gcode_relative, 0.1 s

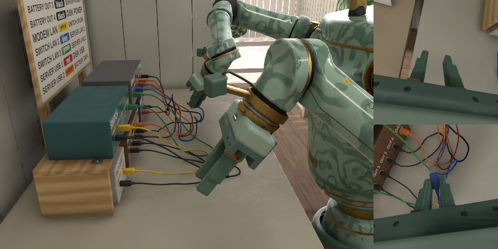R 481 -160 969, 36 -44 -82, -78 -63 0, 15. L 481 402 1041, 58 0 -81, 1 -100 0, 29. Base. Camera 506 859 1324, 0 -92 -39, -100 1 -2

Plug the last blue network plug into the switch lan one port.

T1 G91 G1 X10.5 Y19.4 Z5.6 A0.0 B0.0 C6.1 S0.0
